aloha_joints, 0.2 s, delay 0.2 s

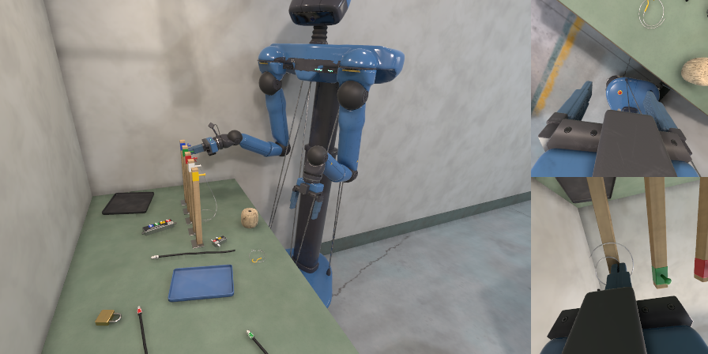R joints 12 -23 137 -19 -39 -162, 472 -343 273, 89 -39 -23, 41 91 1, 2. L joints 0 -19 143 0 -112 0, 329 217 149, 22 0 -98, 0 -100 0, 94. Torso joints 730. Base. Camera 1112 703 700, -68 -60 -42, -68 73 5
[0.001, -0.332, 2.501, -0.002, -1.950, -0.001, 1.00, 0.203, -0.398, 2.397, -0.330, -0.688, -2.828, 0.02, 0.730, 0.000, 0.000, 0.000]

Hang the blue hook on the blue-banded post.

[0.002, -0.331, 2.500, -0.001, -1.950, -0.001, 1.00, 0.239, -0.409, 2.374, -0.296, -0.648, -2.858, 0.00, 0.730, 0.000, 0.000, -0.001]
